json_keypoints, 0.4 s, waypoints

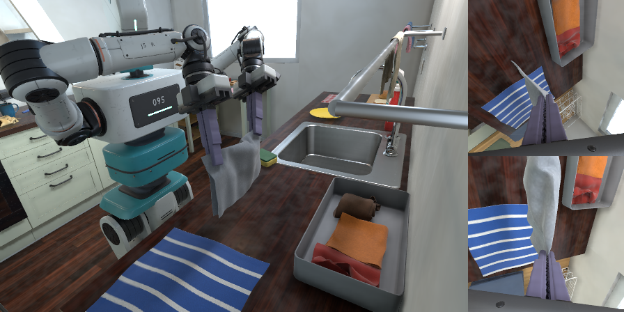R 491 -166 1183, 38 -32 -87, 91 -6 41, 2. L 483 23 1182, 36 -59 -73, 87 -8 49, 2. Base. Camera 823 -566 1444, -52 73 -44, 83 55 -6
{"right": {"points": [445.8, -127.9, 1287.4, 480.6, -165.4, 1178.3, 501.0, -166.7, 1187.5]}, "left": {"points": [440.4, 93.6, 1268.8, 492.9, 22.1, 1187.1, 473.4, 24.0, 1176.0]}, "base": [0.0, 0.0, 0.000]}

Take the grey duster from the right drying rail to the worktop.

{"right": {"points": [381.1, -42.2, 1193.1, 388.5, -81.0, 1079.3, 408.2, -82.1, 1082.7]}, "left": {"points": [371.2, 178.6, 1174.7, 399.8, 106.5, 1082.6, 380.5, 108.2, 1077.5]}, "base": [-0.1, -0.1, 0.000]}
